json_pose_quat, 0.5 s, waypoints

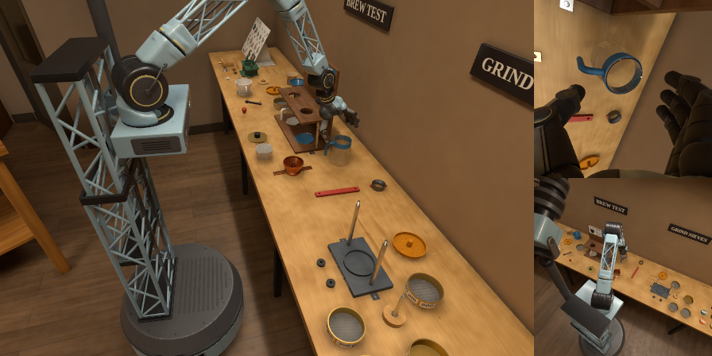R 803 251 979, 42 6 -91, 85 34 41, 117, tips 0 -71 176, 30 69 178, 0 70 178, -30 69 178. Base. Camera 315 -964 1738, 10 77 -63, 99 -13 0
{"arm": {"position": [0.803, 0.251, 0.979], "rotation": [0.158, 0.554, 0.804, 0.145], "gripper": 0.117, "thumb": [0.000, -0.071, 0.176], "index": [0.030, 0.069, 0.178], "middle": [0.000, 0.070, 0.178], "ring": [-0.030, 0.069, 0.178]}, "base": [0.000, 0.000, 0.000]}

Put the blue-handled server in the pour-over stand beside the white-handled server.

{"arm": {"position": [0.782, 0.247, 0.970], "rotation": [0.179, 0.749, 0.577, 0.271], "gripper": 0.120, "thumb": [0.000, -0.072, 0.176], "index": [0.030, 0.070, 0.178], "ring": [-0.030, 0.070, 0.178]}}
